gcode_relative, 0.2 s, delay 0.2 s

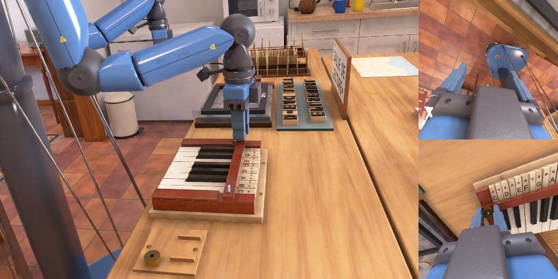R 442 -220 951, -1 1 -100, -48 -88 0, 24. L 300 300 1010, 0 0 -100, 0 -100 0, 94. Base. Camera 267 -950 1294, 12 89 -43, 98 -17 -9

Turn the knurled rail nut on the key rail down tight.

T1 G91 G1 X0.0 Y0.0 Z-0.1 A-0.1 B0.0 C-12.3 S12.5
